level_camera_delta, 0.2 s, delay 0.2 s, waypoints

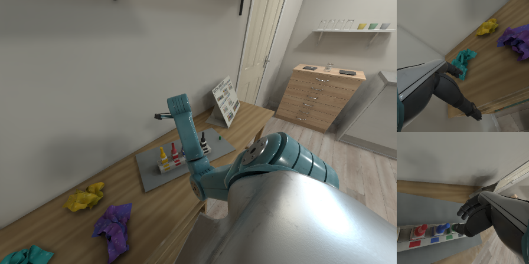R -64 398 512, 0 100 0, 14 0 99, 21, tips 15 29 124, 24 65 126, 7 65 125. L -352 456 -90, 5 100 -3, 86 -6 -50, 96, tips 15 12 123, 21 -106 124, 4 -106 125. Base. Head -60 38. Camera 1370, 0 61 79, 100 0 0

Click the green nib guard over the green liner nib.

R574504554500498500502t500499500i500501500m500501500 L499500500500500500500 B500499500 E501500
